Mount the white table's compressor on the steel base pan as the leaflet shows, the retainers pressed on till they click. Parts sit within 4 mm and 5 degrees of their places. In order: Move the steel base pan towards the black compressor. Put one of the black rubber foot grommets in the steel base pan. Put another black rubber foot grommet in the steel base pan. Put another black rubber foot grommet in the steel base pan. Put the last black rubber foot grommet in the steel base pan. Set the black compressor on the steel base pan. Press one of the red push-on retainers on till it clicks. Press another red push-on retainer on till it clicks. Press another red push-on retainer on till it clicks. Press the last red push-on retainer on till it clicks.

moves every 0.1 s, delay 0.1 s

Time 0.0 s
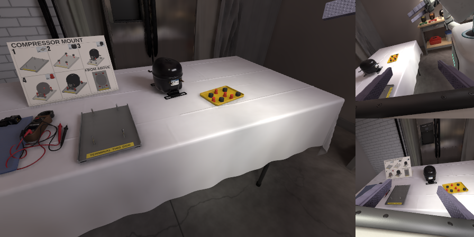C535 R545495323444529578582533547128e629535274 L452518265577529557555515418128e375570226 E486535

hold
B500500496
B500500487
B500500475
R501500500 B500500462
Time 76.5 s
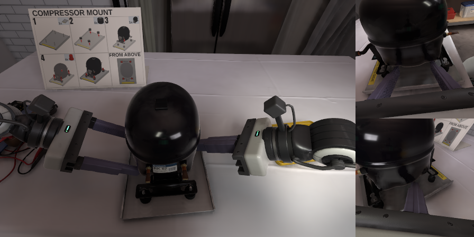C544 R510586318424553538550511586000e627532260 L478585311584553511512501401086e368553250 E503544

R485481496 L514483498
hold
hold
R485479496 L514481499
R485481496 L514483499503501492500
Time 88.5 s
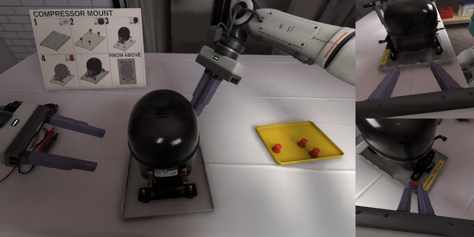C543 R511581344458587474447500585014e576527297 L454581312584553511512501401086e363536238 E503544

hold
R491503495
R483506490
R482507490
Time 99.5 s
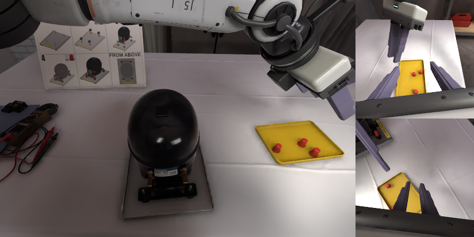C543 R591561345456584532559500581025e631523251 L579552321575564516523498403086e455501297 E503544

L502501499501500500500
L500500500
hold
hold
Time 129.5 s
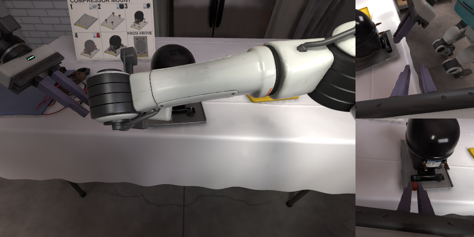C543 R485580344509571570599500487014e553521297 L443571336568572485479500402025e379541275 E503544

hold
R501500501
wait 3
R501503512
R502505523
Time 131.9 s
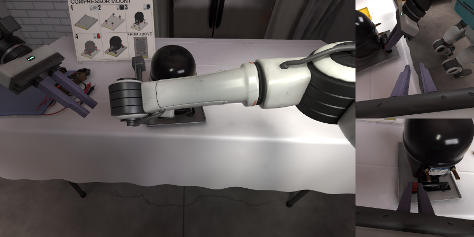C543 R486587357509568573599500487014e553527299 L443571336568572485479500402025e378541276 E503544

R501518500
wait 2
R500512500
R500507500
R500502500
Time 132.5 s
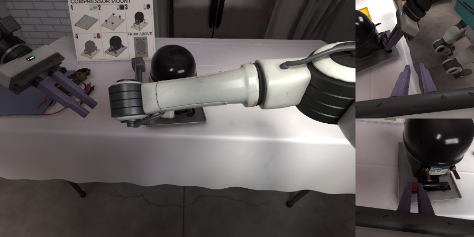C543 R486587357509568573599500487014e553527299 L443571336568572485479500402025e378541276 E503544

R500499500
R500498500
hold
hold
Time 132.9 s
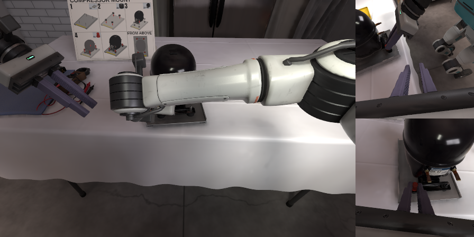C543 R486587356509571570599500488014e553526298 L443571336568572485479500402025e379541275 E503544

R500498500501500500511
hold
hold
hold
hold
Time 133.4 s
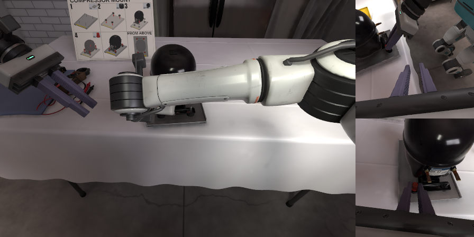C543 R486587357509571570599500488025e553526298 L443571336568572485479500402025e379541275 E503544

hold
R500498493
R498493481
R506489479499498500500
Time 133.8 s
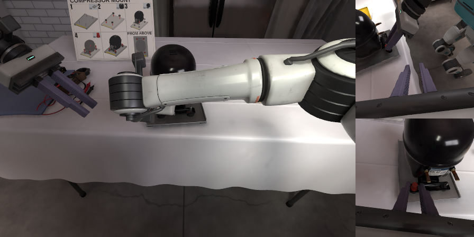C543 R486586355509571570599500488025e553526298 L443571336568572485479500402025e379541275 E503544

R524488489499493500500
R540491498498490500500
R547499501497488500500e564494492
R547504505497487500500e566497486
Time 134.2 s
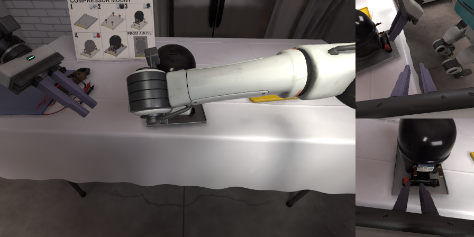C543 R495582350502571570600500497025e568522298 L443571336568572485479500402025e378541275 E503544

R547505512498487500500e562500481
R545504518498488499500
R544503522498489499500
R543503524498490500500
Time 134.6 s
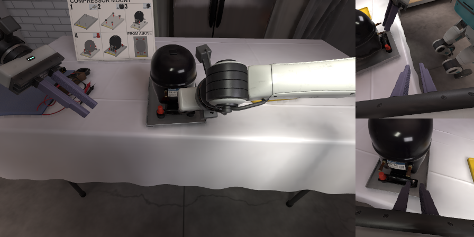C543 R515583355489574567599500516025e594522290 L443571336568572485479500402025e378541275 E503544

R543502526499491500500
R543501526499491499500
R542501526499491499500
R542500526499491500500e516502486
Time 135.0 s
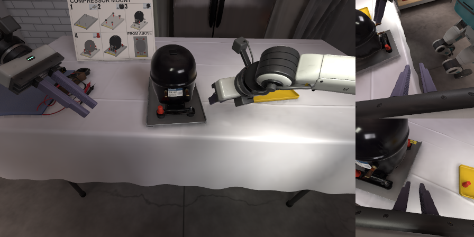C543 R534584366480575563595500530025e609525281 L443571336568572485479500402025e378541275 E503544

R543500526500491500500e512502489
R544500525500492499500
R544502523500492499500
R543502522500491499500
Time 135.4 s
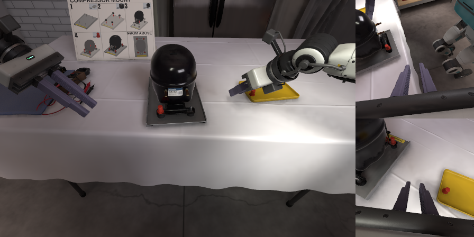C543 R553584377472576559591500542025e615526276 L443570336568572485479500402025e379541275 E503544

R544503521500491499500
R539503518500492499500
R531503514500493499500
R520502509500495499500
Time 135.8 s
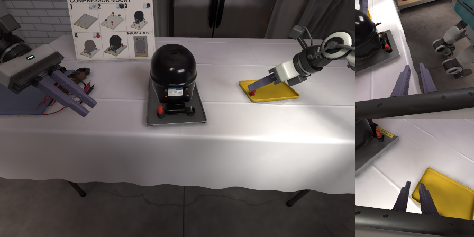C543 R572585386465576554585501553025e615532277 L443570336568572485479500402025e378541275 E503544

R509501504
hold
hold
hold
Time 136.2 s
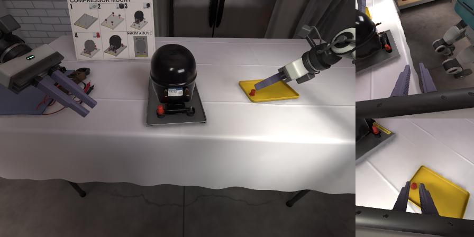C543 R577585388463577553582500557025e613533278 L443570336568572485479500402025e379541275 E503544

R497510504
R495519508
R495522507
R498518503
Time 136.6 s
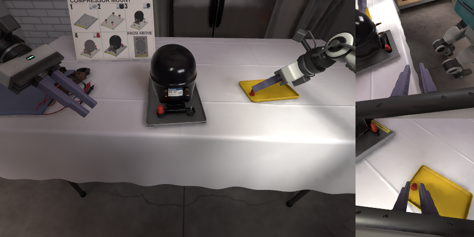C543 R576590390463577553582500557025e611535280 L443570336568572485479500402025e379541275 E503544

R500510500
hold
hold
R500500500
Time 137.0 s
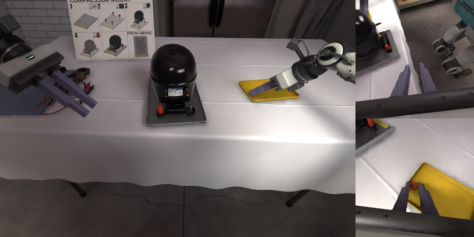C543 R575594391463577553582500557025e610538281 L443570336568572485479500402025e379541275 E503544

R500500500500500500475
hold
hold
hold
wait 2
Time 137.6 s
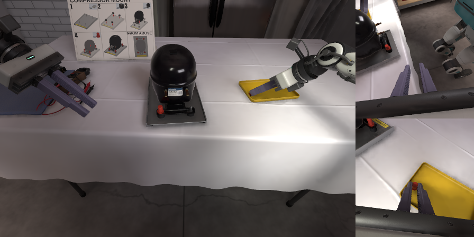C543 R575594391463577553582500557014e610538281 L443570336568572485479500402025e379541275 E503544

R500498500
R498486498
R493473495
R478474484500498500500
R462484473
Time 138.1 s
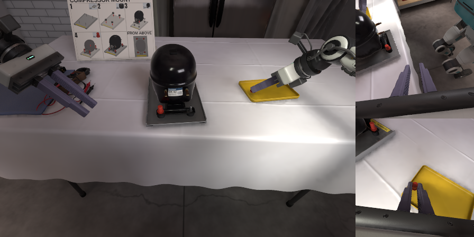C543 R574588390464576553582500557014e611535280 L443570336568572485479500402025e379541275 E503544

R456492468499498500500
R454494468499497501500e507488492
R453496468500497501500
R454496468500497500500
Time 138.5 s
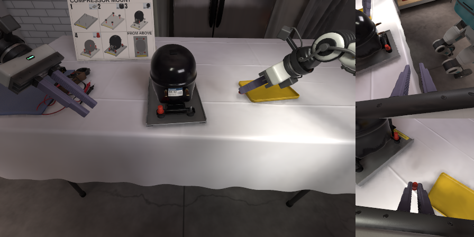C543 R556583377462577552580500560014e616530275 L443571336568572485479500402025e379541275 E503544

R454496468
R453495468499498500500
R454494468
R456495469499498501500
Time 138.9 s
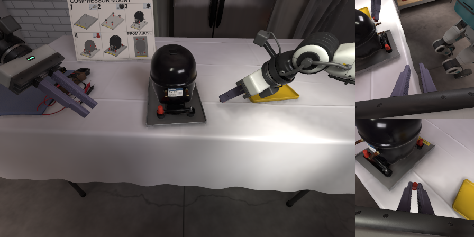C543 R536582363461577551578499562014e615526275 L443571336568572485479500402025e379541275 E503544

R463496474e491490507
R473497481
R485498489500499500500
hold
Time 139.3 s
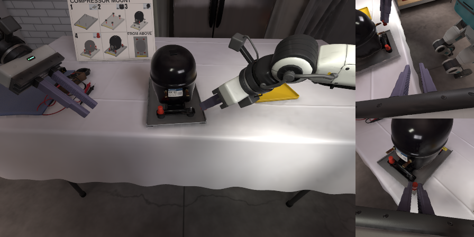C543 R520580352459577550577500563014e611522279 L443571336568572485479500402025e379541275 E503544

hold
hold
R492503509
R485506517
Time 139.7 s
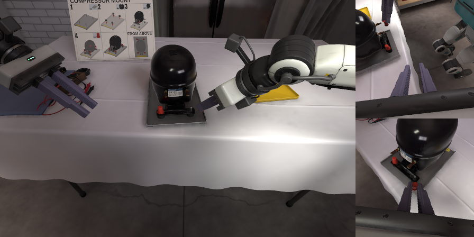C543 R519580351459577549577500564014e611522279 L443571336568572485479500402025e378541275 E503544

R484507519
R487505516
R492506509
R496508504
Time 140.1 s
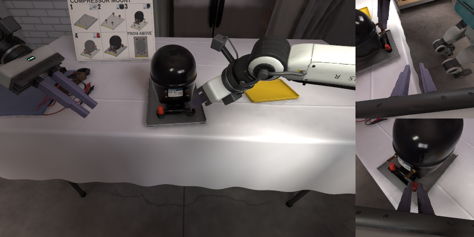C543 R512582358459577549577500564014e603523285 L443571336568572485479500402025e378541275 E503544

R499509501
R500508500
R501506500
hold
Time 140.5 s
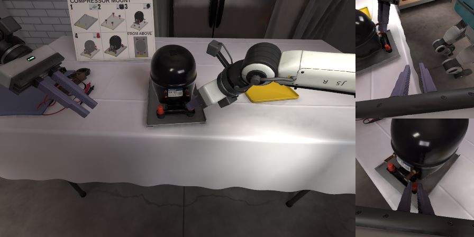C543 R511586359459577549577500564014e602525286 L443571336568572485479500402025e378541275 E503544

hold
hold
R500503500
R500507500
R500511500
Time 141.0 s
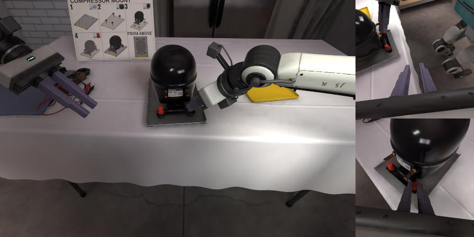C543 R511587359459577549577500564014e602526286 L443571336568572485479500402025e379541275 E503544

R501513500
R501515500
R501517500
hold
